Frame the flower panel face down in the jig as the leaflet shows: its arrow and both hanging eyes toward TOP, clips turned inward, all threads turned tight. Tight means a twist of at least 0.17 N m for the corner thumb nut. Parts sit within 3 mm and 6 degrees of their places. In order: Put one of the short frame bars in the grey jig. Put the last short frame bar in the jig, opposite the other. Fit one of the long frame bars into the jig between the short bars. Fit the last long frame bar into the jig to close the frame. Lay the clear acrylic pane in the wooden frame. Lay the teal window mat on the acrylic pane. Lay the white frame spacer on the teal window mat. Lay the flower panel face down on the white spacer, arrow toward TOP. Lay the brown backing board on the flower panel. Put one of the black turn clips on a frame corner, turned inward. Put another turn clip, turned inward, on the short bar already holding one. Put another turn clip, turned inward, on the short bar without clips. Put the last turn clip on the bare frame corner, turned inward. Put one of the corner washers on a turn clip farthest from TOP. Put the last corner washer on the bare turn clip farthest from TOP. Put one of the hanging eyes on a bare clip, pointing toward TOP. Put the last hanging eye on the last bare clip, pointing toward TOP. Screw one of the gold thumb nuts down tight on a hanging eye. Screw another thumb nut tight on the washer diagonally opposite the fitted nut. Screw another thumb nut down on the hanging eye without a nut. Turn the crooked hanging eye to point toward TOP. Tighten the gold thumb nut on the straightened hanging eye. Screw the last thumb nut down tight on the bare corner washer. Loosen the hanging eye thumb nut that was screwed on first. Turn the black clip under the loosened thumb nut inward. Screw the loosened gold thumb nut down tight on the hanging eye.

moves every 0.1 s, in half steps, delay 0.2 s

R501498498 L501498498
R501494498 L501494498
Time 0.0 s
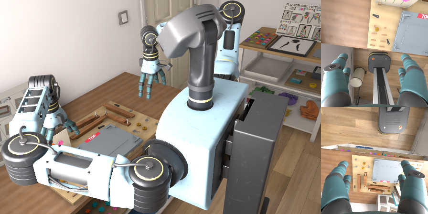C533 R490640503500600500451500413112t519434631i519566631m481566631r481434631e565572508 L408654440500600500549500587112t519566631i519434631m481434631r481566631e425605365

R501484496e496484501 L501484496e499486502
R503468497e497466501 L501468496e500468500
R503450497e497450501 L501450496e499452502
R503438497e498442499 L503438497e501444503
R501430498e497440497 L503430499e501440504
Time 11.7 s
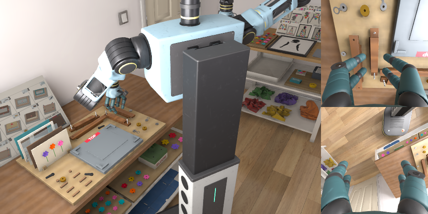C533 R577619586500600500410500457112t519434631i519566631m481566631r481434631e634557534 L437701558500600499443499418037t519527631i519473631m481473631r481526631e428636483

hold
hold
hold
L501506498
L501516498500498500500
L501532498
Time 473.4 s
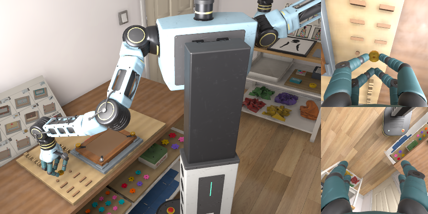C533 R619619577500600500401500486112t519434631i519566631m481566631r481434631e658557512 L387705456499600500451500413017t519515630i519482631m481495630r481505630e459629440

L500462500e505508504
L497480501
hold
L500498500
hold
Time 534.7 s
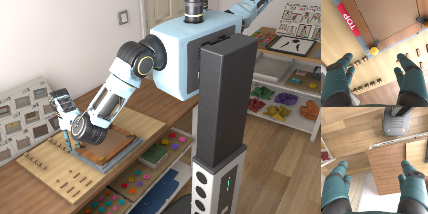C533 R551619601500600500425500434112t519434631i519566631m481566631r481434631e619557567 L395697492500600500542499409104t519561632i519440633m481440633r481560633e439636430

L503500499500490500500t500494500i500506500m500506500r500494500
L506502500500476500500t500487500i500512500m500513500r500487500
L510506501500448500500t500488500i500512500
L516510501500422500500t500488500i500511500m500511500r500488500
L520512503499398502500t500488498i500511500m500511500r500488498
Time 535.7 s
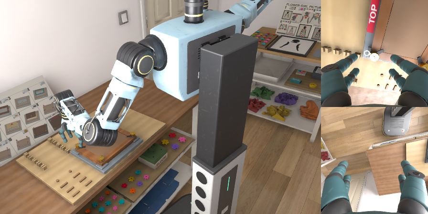C533 R551619601500600500424500434112t519434631i519566631m481566631r481434631e619557567 L399700493500600500594500467065t519539624i519458628m481458627r481540625e448643434

L525516502499370502500t500491496i500508491m500508492r500491494
L527516503499370502500t500490497i500508494m500508495r500492496
L527516503499372502500t500490499i500508497m500509497r500491498
L526514504499372502500t500495500i500510499m500509499r500494499
L524514504498380499500t500495500i500505500m500505500r500495500
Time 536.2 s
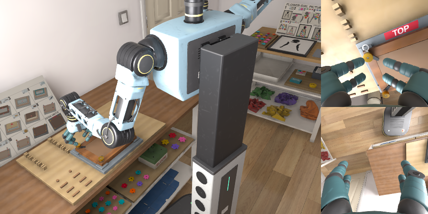C533 R551619601500600500425500434112t519434631i519566631m481566631r481434631e619557567 L405703494500600500580499560030t519521610i519475610m481475610r481523610e461651442

L522512503498390499500i500505500m500505500r500495500
L516510501498416499500t500499500r500497500
L510506501499442502500t500497498i500506497m500506497r500495497
L506504500499470502500t500499500i500503500m500503500r500498500
Lt500497498i500504497m500505497r500495497
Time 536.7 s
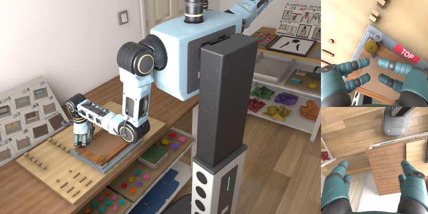C533 R551619601500600500425500434112t519434631i519566631m481566631r481434631e619557567 L410706495501600500505500600013t519513609i519484609m481485609r481515609e473654453

L501500498t500501501i500499501m500499501r500501501
L499500497500500500500t500501501i500500501m500499501r500500501
hold
hold
L501504498
L501508498
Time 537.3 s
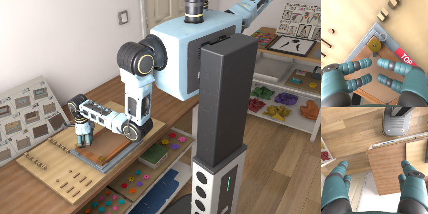C533 R551619601500600500425500434112t519434631i519566631m481566631r481434631e619557567 L410707496500600500491500600009t519513609i519488609m481487609r481512609e475654455

L501518498
L499526497
L498528499
L498524499
L499516497
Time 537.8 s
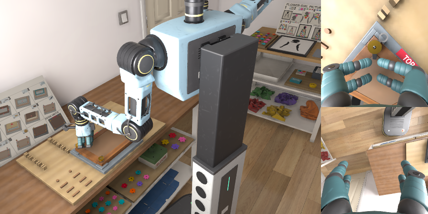C533 R551619601500600500425500434112t519434631i519566631m481566631r481434631e619557567 L410710496500600500491500600009t519513609i519488609m481487609r481512609e475654455

L501510498
hold
hold
hold
Lt500495500i500505500m500505500r500495500
hold
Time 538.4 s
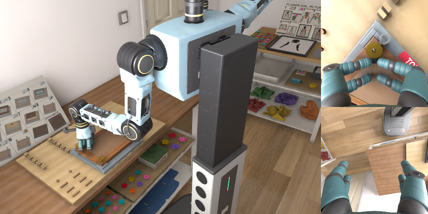C533 R551619601500600500425500434112t519434631i519566631m481566631r481434631e619557567 L410713496500600500491500600009t519513609i519488609m481487609r481512609e475654456

Lt500495500i500505500m500505500r500495500
Lt500495500i500499500m500505500r500495500
Lt500499499i500501499m500501499r500499499
Lt500499498i500504497m500502498r500498498
Lt500499498i500505497m500502497r500498497
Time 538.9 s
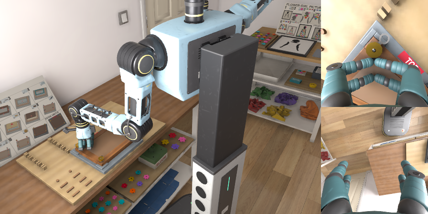C533 R551619601500600500425500434112t519434631i519566631m481566631r481434631e619557567 L410713496500600500491500600000t519507610i519491609m481493609r481507609e475654456

Lt500498499i500505498m500503498r500497498
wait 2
L500500500500494500500t500497498
L499500502500488500500
L499500504500484500500
L499500504500486500500
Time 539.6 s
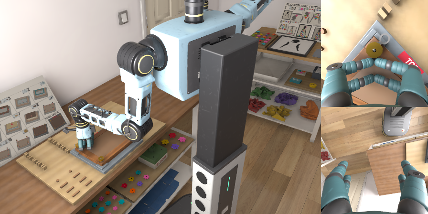C533 R551619601500600500425500434112t519434631i519566631m481566631r481434631e619557567 L410713496500600500490500599000t519508609i519491609m481494608r481506608e475654456

L499500502500490500500
hold
hold
hold
Lt500499499i500503498m500501499r500499499
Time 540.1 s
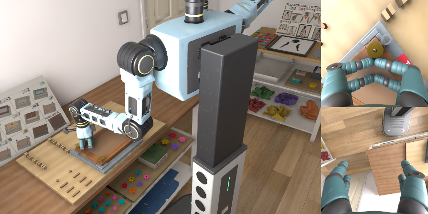C533 R551619601500600500425500434112t519434631i519566631m481566631r481434631e619557567 L410713496500600500481500598000t519508609i519491609m481493608r481506608e476654458

Lt500501500i500500499m500500499r500501500
Lt500502500i500498500m500498500r500502500
Lt500505500i500495500m500496500r500504500
Lm500496500
Lr500503500
L501500498i500499500m500498500r500502500
Li500501500m500498501r500502501
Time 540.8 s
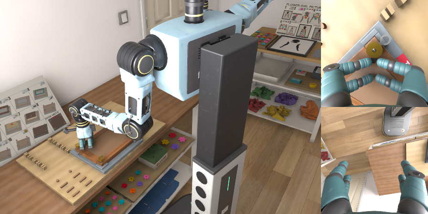C533 R551619602500600500424500434112t519434631i519566631m481566631r481434631e619557567 L410713497500600500482500598009t519512609i519487609m481489608r481510608e476654458

Li500501500
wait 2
L499492497
L499484497
L499472497
L501466498e497500495
L501466498
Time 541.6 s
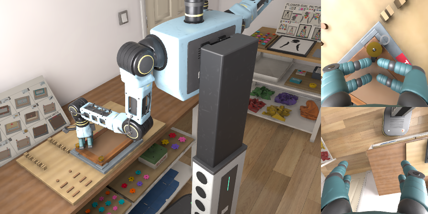C533 R551619601500600500425500434112t519434631i519566631m481566631r481434631e619557567 L410711497500600500482500598009t519513609i519487609m481488609r481512609e476654458

L501474498
L501484498
hold
hold
hold
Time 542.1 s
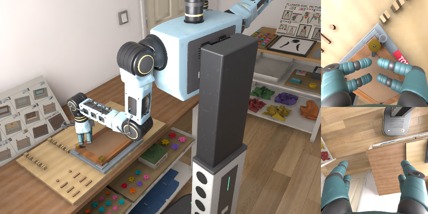C533 R551619601500600500425500434112t519434631i519566631m481566631r481434631e619557567 L410706497500600500481500598009t519513609i519487609m481488609r481512609e476654457

L499504497500502500500
L499512496500504500500
L499522496500506500500
L500530494500508500500
L500532494502508501500
L499528496502506501500
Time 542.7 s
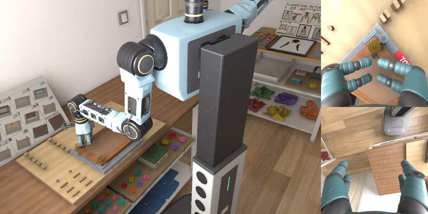C533 R551619601500600500425500434112t519434631i519566631m481566631r481434631e619557567 L410708496500600499484501599009t519513609i519487609m481488609r481512609e475654457

L501520496
L501512498500502500500
hold
hold
hold
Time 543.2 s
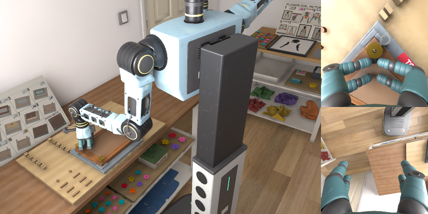C533 R551619601500600500425500434112t519434631i519566631m481566631r481434631e619557567 L410713496500600500488500599009t519513609i519487609m481488609r481512609e475654456

Lt500495500i500505500m500505500r500495500
hold
Lt500495500i500505500m500505500r500495500
Lt500495500i500499500m500505500r500495500
Lt500500499i500502498m500501499r500499499
Lt500499498i500504497m500502497r500497497
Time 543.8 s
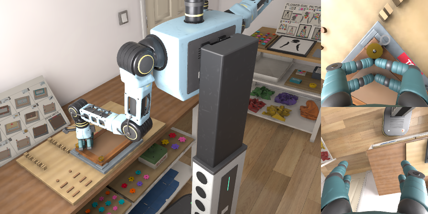C533 R551619601500600500425500434112t519434631i519566631m481566631r481434631e619557567 L410713496500600500488500599001t519508609i519491609m481492609r481507609e475654456

Lt500499498m500502497
Lt500497499i500505498m500503498r500497498
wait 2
L501500498500498500500
L500502500500492500500r500497498
L499502502500486500500
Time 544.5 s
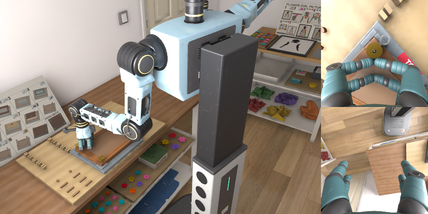C533 R551619601500600500425500434112t519434631i519566631m481566631r481434631e619557567 L410713496500600500488500599000t519507609i519491609m481493608r481506608e475654456

L499502504501484498500
L499502504501488498500
L499502502500492500500
hold
hold
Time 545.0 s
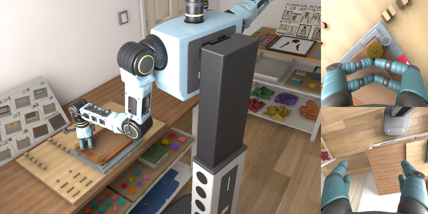C533 R551619601500600500425500434112t519434631i519566631m481566631r481434631e619557567 L410713497500600500479500598000t519507609i519491609m481493608r481506608e475654458

hold
L500502500503498499500
L499502502503494499500
L499502504501490498500
L499502504500488500500
L499502504
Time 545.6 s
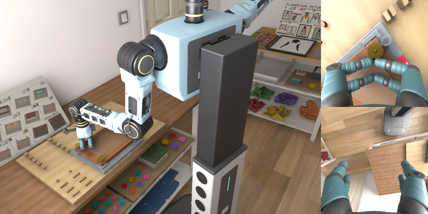C533 R551619601500600500425500434112t519434631i519566631m481566631r481434631e619557567 L410713497500600500477500597000t519507609i519491609m481493608r481506608e476654458

L499502502500494500500
hold
hold
hold
L501502498500506500500t500499499i500503498m500501499r500499499
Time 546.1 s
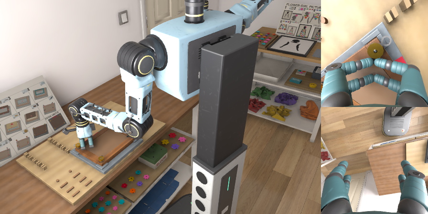C533 R551619601500600500425500434112t519434631i519566631m481566631r481434631e619557567 L410713497500600500471500596000t519507609i519490609m481493608r481506608e476653460

L501500498500510500500t500501500i500501500m500501500r500501500
Lt500502500i500498500m500498500r500502500
L501500498t500505500i500495500m500495500r500504500
Lt500505500i500495500r500504500
hold
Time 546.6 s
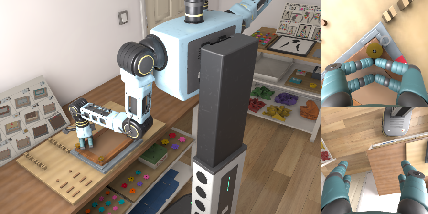C533 R551619601500600500424500434112t519434631i519566631m481566631r481434631e619557567 L410713497500600500475500597003t519508609i519489609m481492608r481508609e476653459

Lt500502500i500499500m500498500r500503500
Li500501500
Lm500499501
L499496497
L499490497
L501480498
L501468498r500501501
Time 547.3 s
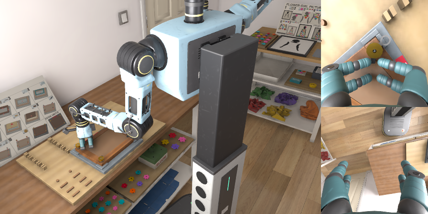C533 R551619601500600500424500434112t519434631i519566631m481566631r481434631e619557567 L410713497500600500475500597010t519513609i519486609m481488609r481512609e476653459

L501464498
L501468498
L501480498
hold
hold
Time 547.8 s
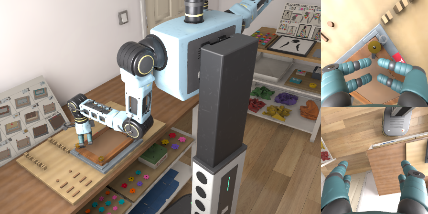C533 R551619601500600500425500434112t519434631i519566631m481566631r481434631e619557567 L410707497500600500475500597010t519513609i519487609m481487609r481513609e476653459

hold
L499492497
L499482497e496500494
L501468498
L501458498
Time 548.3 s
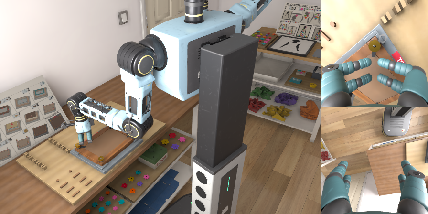C533 R551619601500600500425500434112t519434631i519566631m481566631r481434631e619557567 L410705497500600500475500597010t519513609i519487609m481487609r481513609e476653459

L501458498
L499466497
L501480498
hold
hold
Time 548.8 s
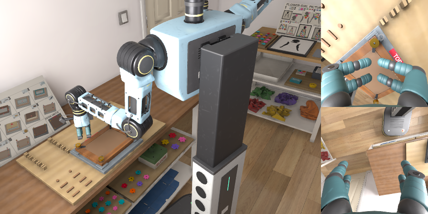C533 R551619601500600500425500434112t519434631i519566631m481566631r481434631e619557567 L410697497500600500475500597010t519513609i519487609m481487609r481513609e475653459

hold
Lm500499500
Lt500505507i500495507m500494507r500506507
Lt500521519i500479519m500478519r500522519
Lt500539522i500459522m500459522r500541522
Lt500545513i500458515m500457515r500542515
Li500465504m500465504r500534504
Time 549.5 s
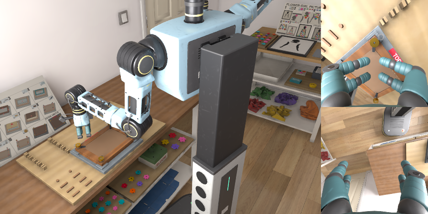C533 R551619601500600500425500434112t519434631i519566631m481566631r481434631e619557567 L410697497500600500475500597023t519520618i519481617m481481617r481519617e475653459

Lt500516498i500481499m500481499r500519499
Lt500505499
hold
L499500497t500494500i500506500m500507500r500494500
L495502496t500488500i500512500m500513500r500488500
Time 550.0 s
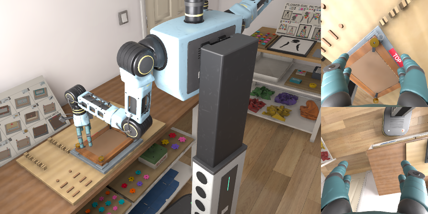C533 R551619601500600500425500434112t519434631i519566631m481566631r481434631e619557567 L410697497500600500475500597112t519566631i519435631m481435631r481566631e475653459

L487504494t500488500i500512500m500512500r500488500
L479508493t500489500i500511500m500511500r500489500
L473510491502498501500t500489500i500511500m500512500r500489500
L475510492t500489500i500511500m500512500r500489500
L481508494t500489500i500511500m500512500r500489500
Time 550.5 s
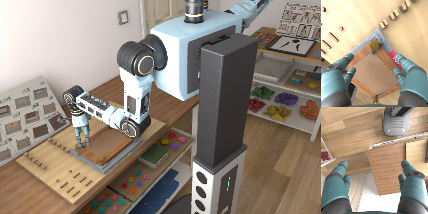C533 R551619601500600500425500434112t519434631i519566631m481566631r481434631e619557567 L407698497500600500475500597086t519551631i519448631m481449631r481552631e474653460

L489504496t500489500i500511500m500512500r500489500
L495502496t500488500i500511500m500512500r500489500
Lt500488500i500512500m500512500r500489500
Lt500490500i500512500m500511500r500488500
Lt500495500i500505500m500505500r500494500
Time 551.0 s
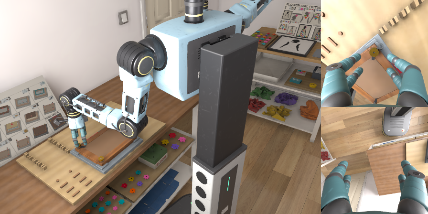C533 R551619601500600500425500434112t519434631i519566631m481566631r481434631e619557567 L404699496500600500475500597049t519531631i519466631m481468631r481534631e471653460

Lt500497500i500506500m500504500r500494500
Lt500497499i500505499m500505499r500496499
Lt500493499i500510498m500510498r500491498
Lt500499500i500501500m500501500r500498500
Lt500502500
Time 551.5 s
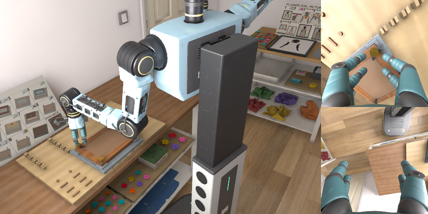C533 R551619601500600500425500434112t519434631i519566631m481566631r481434631e619557567 L404699496500600500475500597033t519524631i519475631m481476631r481526631e471653460

Lm500496501
Lr500501500
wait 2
L501504498
L501512498500498500500
L501524498
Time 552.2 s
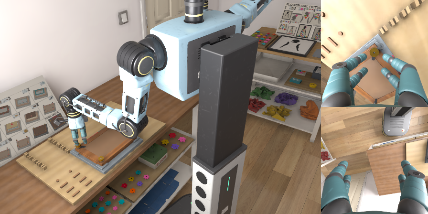C533 R551619601500600500425500434112t519434631i519566631m481566631r481434631e619557567 L404699496500600500475500597033t519525631i519475631m481476631r481524631e471653460

L499532497
L499532497
L501524498
L501514498
hold
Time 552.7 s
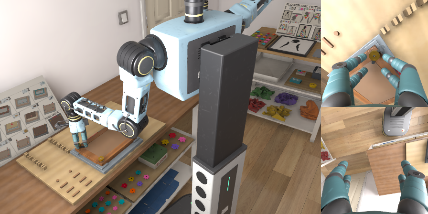C533 R551619601500600500425500434112t519434631i519566631m481566631r481434631e619557567 L404705496500600500474500596033t519525631i519475631m481476631r481524631e471653460

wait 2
Lt500496500i500505500m500505500r500495500
hold
Lt500496500i500506500m500506500r500495500
Lt500496500i500506500m500506500r500495500
Lt500496500i500506500m500505500r500495500
